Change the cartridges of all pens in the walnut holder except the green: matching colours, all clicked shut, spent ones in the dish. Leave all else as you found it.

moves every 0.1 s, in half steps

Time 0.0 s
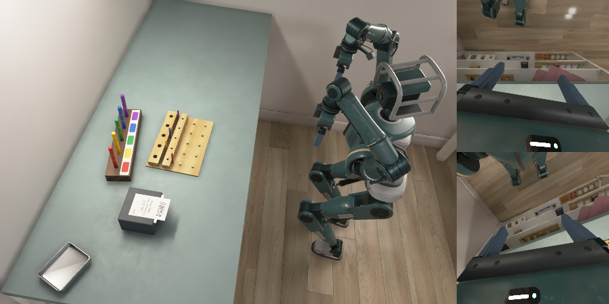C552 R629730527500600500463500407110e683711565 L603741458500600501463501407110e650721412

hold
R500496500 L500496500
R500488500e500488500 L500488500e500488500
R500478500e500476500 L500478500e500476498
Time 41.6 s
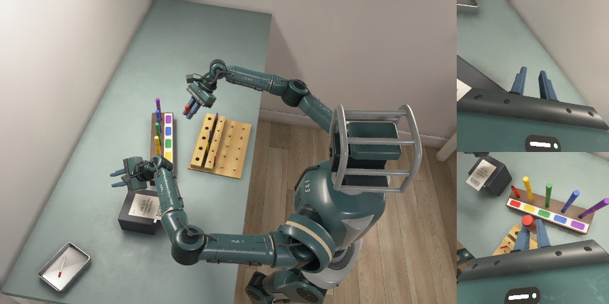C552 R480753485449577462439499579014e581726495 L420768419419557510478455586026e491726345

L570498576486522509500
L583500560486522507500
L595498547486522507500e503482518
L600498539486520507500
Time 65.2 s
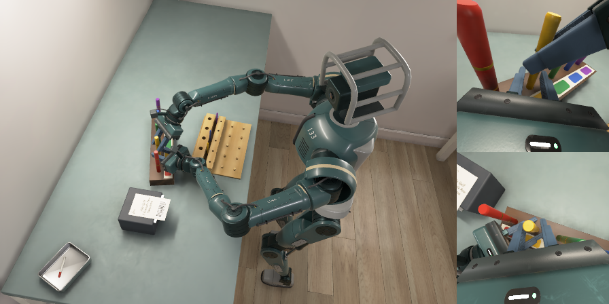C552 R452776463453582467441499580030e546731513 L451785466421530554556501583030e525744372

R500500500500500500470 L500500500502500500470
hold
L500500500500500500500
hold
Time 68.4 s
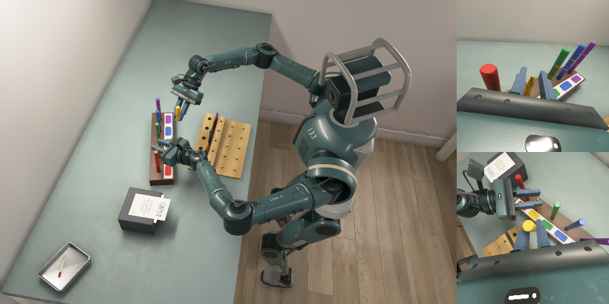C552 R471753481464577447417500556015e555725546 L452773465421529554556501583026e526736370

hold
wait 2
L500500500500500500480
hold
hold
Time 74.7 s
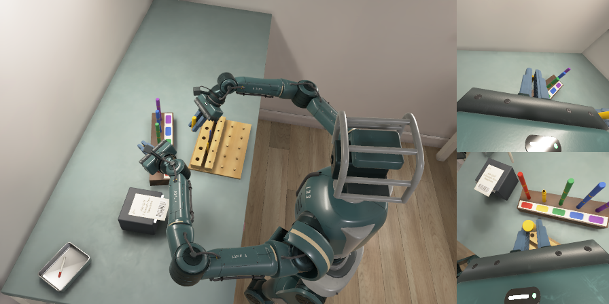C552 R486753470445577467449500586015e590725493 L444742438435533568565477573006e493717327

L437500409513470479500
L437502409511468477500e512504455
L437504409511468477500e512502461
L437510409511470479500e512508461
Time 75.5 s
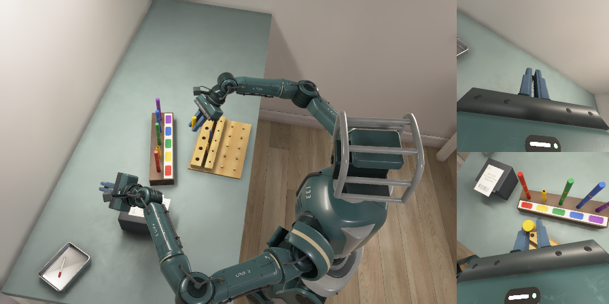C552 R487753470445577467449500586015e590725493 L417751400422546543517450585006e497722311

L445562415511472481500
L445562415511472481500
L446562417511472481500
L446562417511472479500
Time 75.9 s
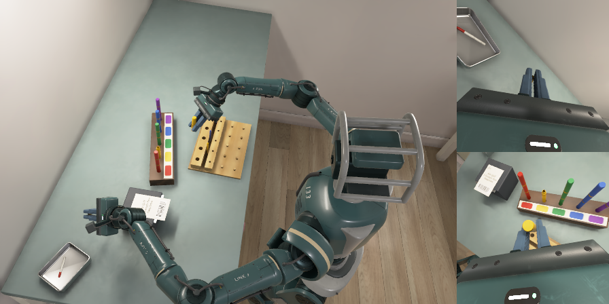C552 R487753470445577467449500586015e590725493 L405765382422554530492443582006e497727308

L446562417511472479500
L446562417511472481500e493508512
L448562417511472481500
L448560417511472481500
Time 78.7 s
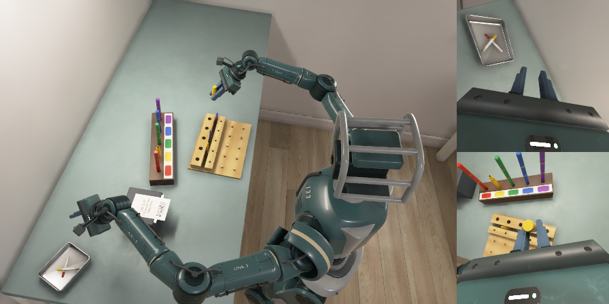C552 R504753513438577485477500597015e610726504 L402758377427567511463446576026e495721316

L557488591488514507500e495476528
L555496591486514509500
L557498593486514509500
L559500593486514507500
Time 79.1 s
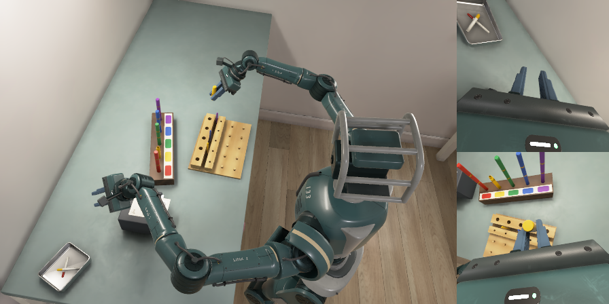C552 R504754513438577485477500597015e610726504 L415757397424564513474452584026e494716323

L559500593488514507500
L559500593488514507500
L559500593486514507500e497480562
L561498589486514509500e501478564
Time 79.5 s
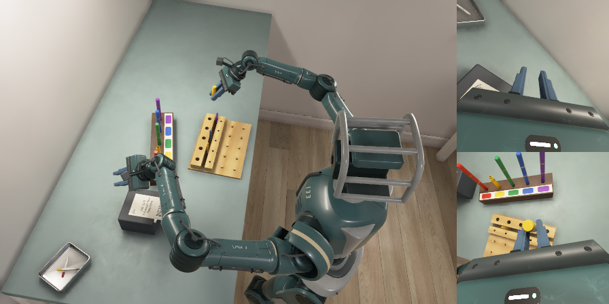C552 R504753513438577485477500597015e610726504 L427757416422561515485459590026e492713335

L568496582486514509500e503480560
L576498574486516507500e505484554
L582498568488516507500e509480552
L585500564488514507500
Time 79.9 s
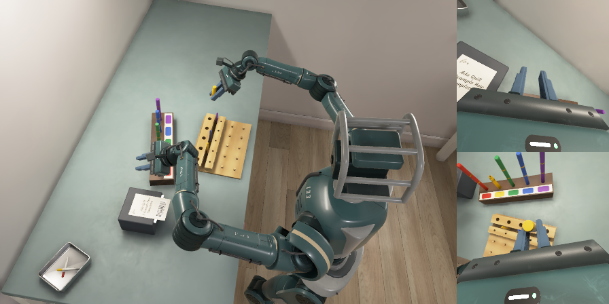C552 R504754513438577485477500597015e610726504 L444757431420557518498468595026e494709347

L587500563486514509500
L590498565486514509500
L589500563486514507500
L589500563486514507500e526484569
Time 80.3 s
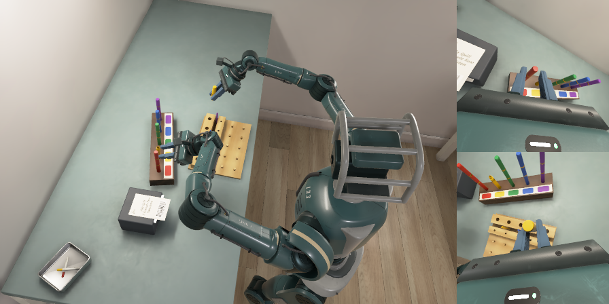C552 R504754513438577485477500597015e610726504 L463757445419555520509477597026e497706360

L589500563486514507500e530484571
L587504563488514509500e532490572
L585512562488514507500e534498572
L583528560488514507500
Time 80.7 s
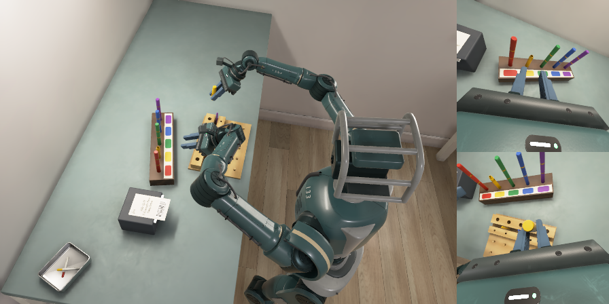C552 R504754513438577485477500597015e610726504 L482759458418552524520487597026e504704375

L579542558488512507500
L577554556488512507500
L575560552488512507500
L569562546490512507500
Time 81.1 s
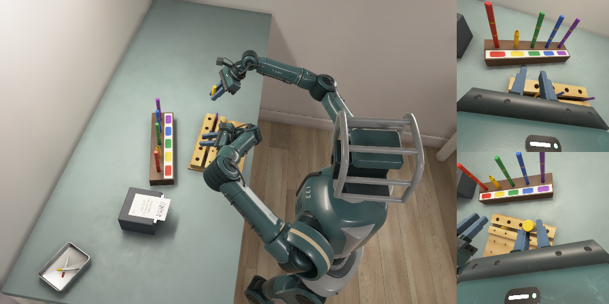C552 R504754513438577485477500597015e610726504 L498770469417550527529497596026e512710391

L558560541492510504500
L538546528494506502500e530526538
L519530515
L506514504500502500500
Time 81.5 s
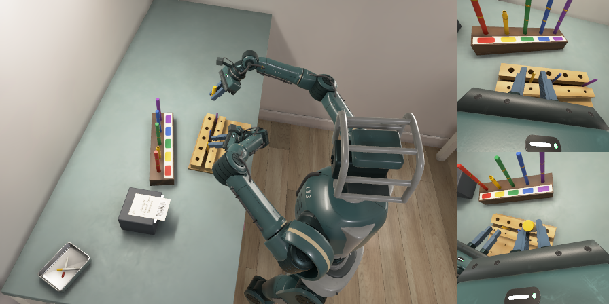C552 R504753513438577485477500597015e610726504 L505779474417549528532501595026e519716400

L502506500
hold
hold
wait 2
L498502504
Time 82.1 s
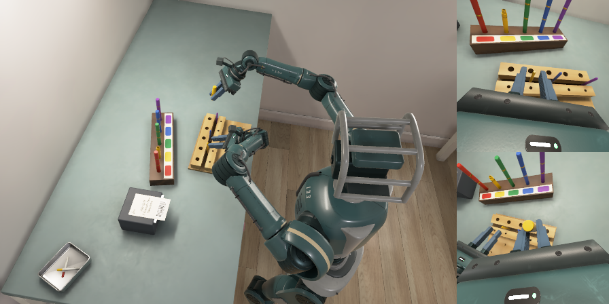C552 R504754513438577485477500597015e610726504 L505779474418549529533500594026e518717400

L494506508
L489514511
L483518511
L479520511
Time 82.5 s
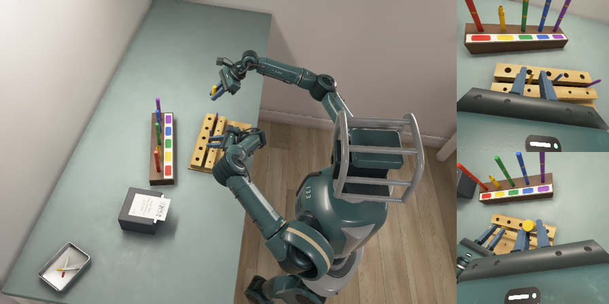C552 R504754513438577485477500597015e610726504 L503782477418549529533500594026e519719401

L478520509
L484516505
L490510503
hold
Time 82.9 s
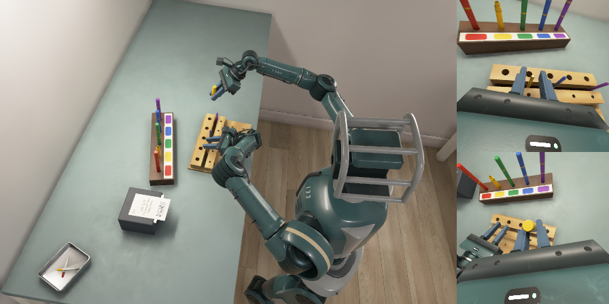C552 R504753513438577485477500597015e610726504 L500785478418549529533500594026e518722401

hold
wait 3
L500500500500500502480
hold
L500500500500500500500
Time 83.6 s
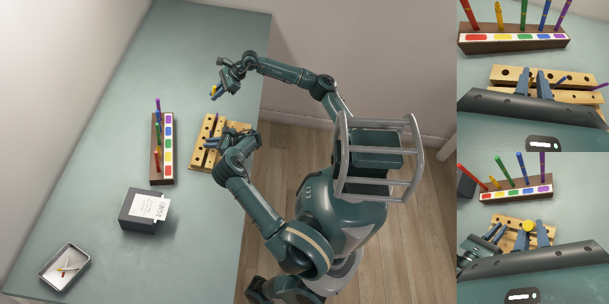C552 R504754513438577485477500597015e610726504 L500785478417548529533501594012e518722401

hold
hold
hold
L500500500500500500497
hold
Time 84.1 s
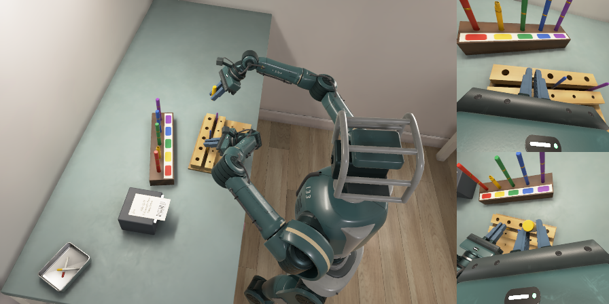C552 R504754513438577485477500597015e610726504 L500785478418549529533500594006e518722401

hold
L500500500500500500506
hold
hold
L500492500
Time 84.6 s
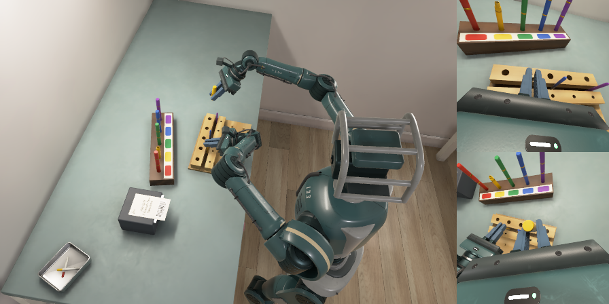C552 R504754513438577485477500597015e610726504 L500785478418549529533500594006e518722401

L500480500
L500462500
L500450500
L500456500
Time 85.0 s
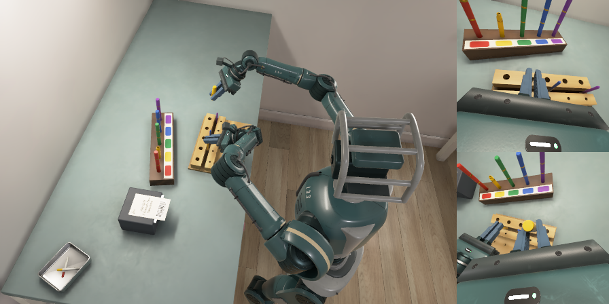C552 R504753513438577485477500597015e610726504 L500778478418549529533500594006e518718400

L500472500
L500486500
hold
hold
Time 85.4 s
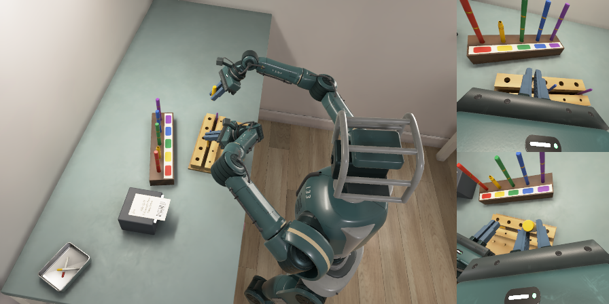C552 R504754513438577485477500597015e610726504 L500774478417549529533501594006e518716399

hold
B500499501
B501496504
B503491508
B505487512
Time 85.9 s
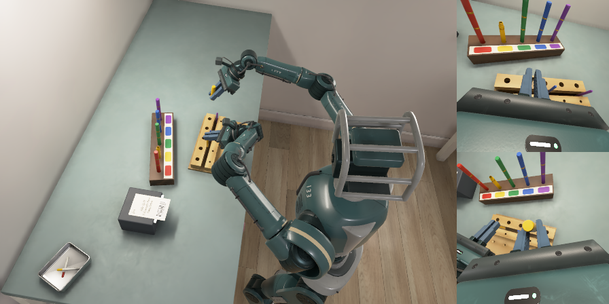C552 R503753513438577484475500597015e609726506 L499774478417549527532500595006e518716399

B506483515
B507479519
B508475523
B509471526
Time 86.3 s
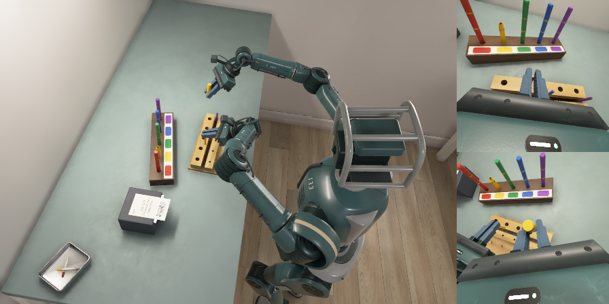C552 R499753516439577481469500595015e605726514 L497774481416549522526500597006e520716403

B510469528
B512466531
B513465533
B513463534
